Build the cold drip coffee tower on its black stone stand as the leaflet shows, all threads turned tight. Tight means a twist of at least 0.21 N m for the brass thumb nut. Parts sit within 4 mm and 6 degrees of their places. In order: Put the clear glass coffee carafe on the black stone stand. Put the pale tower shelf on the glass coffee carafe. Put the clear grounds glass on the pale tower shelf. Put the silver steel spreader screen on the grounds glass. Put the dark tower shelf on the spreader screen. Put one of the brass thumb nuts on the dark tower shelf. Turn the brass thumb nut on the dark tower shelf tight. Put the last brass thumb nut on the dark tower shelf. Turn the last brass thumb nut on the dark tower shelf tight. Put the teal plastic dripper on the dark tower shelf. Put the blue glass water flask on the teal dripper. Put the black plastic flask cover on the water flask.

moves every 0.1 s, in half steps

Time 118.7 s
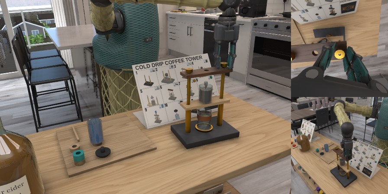C522 R573569491499600500600501503035e457498520

R500500500500398500500
R500500500500396500500
R500500500500396500500
R500500502500406500500
R502500502500444500500
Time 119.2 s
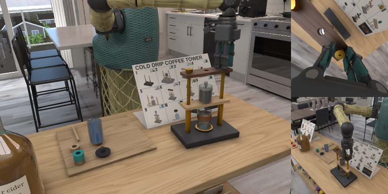C522 R573569491499600500560500580035e456504518

R500498500500482500481
hold
hold
hold
R500500500500510500500
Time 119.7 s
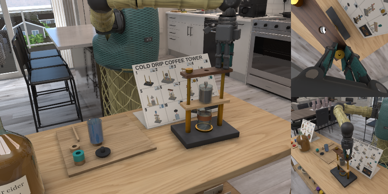C522 R573569491499600501558500581024e456504518

R500500500500548500500
R500500500500584502490
R498500500500602502500
R498500500500604500500
R498500500498604500500
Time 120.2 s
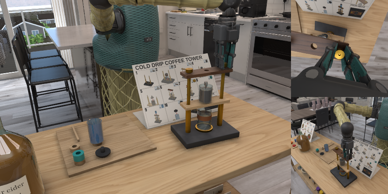C522 R573569491499600501599501514024e456500519

R498500500500606502500
R500500500500606502500
R500500500500604502500
R500500500500604502500e509468513
R498500500498604502500
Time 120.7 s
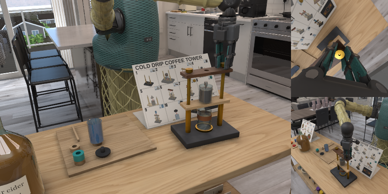C522 R573569491499600500567501426024e458494522

R498500500500604502500
R500500500500606502500
R500500500500608502500
R500500500500608502500
R500500500500610502500
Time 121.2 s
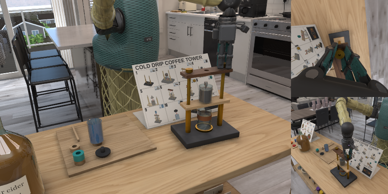C522 R573569491499600500474500403024e460486525

R500500500500610502500
R500500502500608502500
R500500502500608502500e520464524
R500500502500608502500
R500500502500608502500
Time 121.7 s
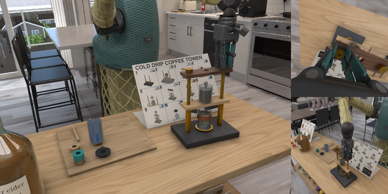C522 R573569491499600500404499471024e465477531

R500500502500610502500
R500500502500612502500e529462533
R502502502500614502500
R502502502500614502500
R502502502500614502500
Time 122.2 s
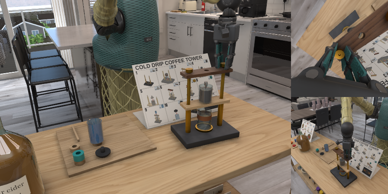C522 R572569490499600500428499569024e471468539

R502502502500614502500
R502502502500588502500
R502502502500542502500
hold
hold
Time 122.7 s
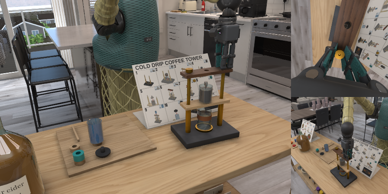C522 R572569490499600500472499596024e477463544

R502502502500500500512
hold
hold
hold
R500500500500490500500
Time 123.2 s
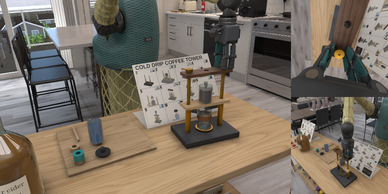C522 R573569491499600500471500596036e477463544

R500500500500450500500
R500500500502406500500e477526472
R500500500502386500500
R500498500500384500500
R500500502500386500500
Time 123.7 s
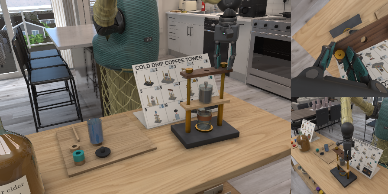C522 R573569491498600500407498537036e470470537

R500498500500388500500
R500500500500390500500
R500500500500390500500
R500500502502390500500
R500498500502392500500
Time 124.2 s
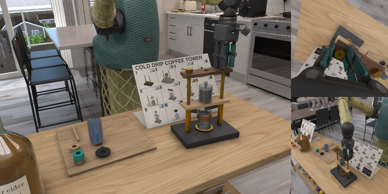C522 R573569491498600500421498439036e464479530

R500500500500392498500
R500500500500392498500e486526483
R500500500500392500500
R500500500500392500500
R500502500500392500500
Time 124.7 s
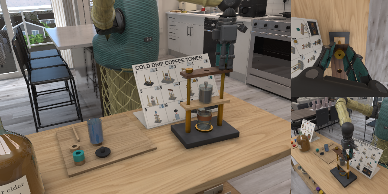C522 R573569491499600500511500401036e460487525

R500500500500394500500
R500500502500396500500
R500498502500396500500
R500500500500396500500
R500500500502396500500
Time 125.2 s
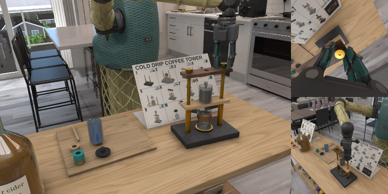C522 R573569491499600500589501453036e457495521

R500500500500396502500
R502500500500396500500
R502498502500398500500
R500500502500396500500
R500500500500396500500
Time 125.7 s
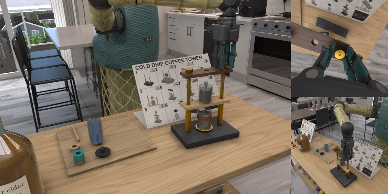C522 R573569491499600500592501538036e456501519

R500500500500396500500
R500500500500420500500
R500500500500460500500
R500498502500490500480
hold
